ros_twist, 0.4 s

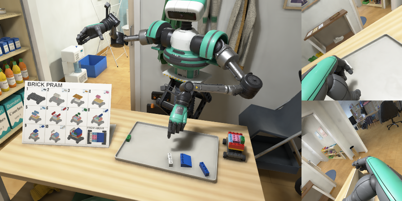R 569 -209 436, 65 68 -34, 71 -70 -3, 96, tips 15 -12 123, 21 106 124, 4 106 125, -13 107 122, -28 104 102. L 516 288 83, 8 -14 -99, -88 -48 0, 28, tips 15 -17 124, 15 -76 125, 7 -44 74, -10 -40 66, -22 -39 60. Camera 1230 801 732, -65 -58 -48, -67 74 2

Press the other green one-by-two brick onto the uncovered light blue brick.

right_twist: {linear: {x: 0.000, y: 0.000, z: 0.000}, angular: {x: 0.00, y: 0.00, z: 0.00}}
right_gripper: {position: 0.096}
right_thumb: {thumb_x: 0.000, thumb_y: 0.000, thumb_z: 0.000}
right_index: {index_x: 0.000, index_y: 0.000, index_z: 0.000}
right_middle: {middle_x: 0.000, middle_y: 0.000, middle_z: 0.000}
right_ring: {ring_x: 0.000, ring_y: 0.000, ring_z: 0.000}
right_little: {little_x: 0.000, little_y: 0.000, little_z: 0.000}
left_twist: {linear: {x: 0.120, y: -0.187, z: -0.033}, angular: {x: -0.11, y: -0.04, z: 0.00}}
left_gripper: {position: 0.028}
left_thumb: {thumb_x: 0.000, thumb_y: 0.000, thumb_z: 0.000}
left_index: {index_x: 0.000, index_y: 0.000, index_z: 0.000}
left_middle: {middle_x: 0.000, middle_y: 0.000, middle_z: 0.000}
left_ring: {ring_x: 0.000, ring_y: 0.000, ring_z: 0.000}
left_little: {little_x: 0.000, little_y: 0.000, little_z: 0.000}
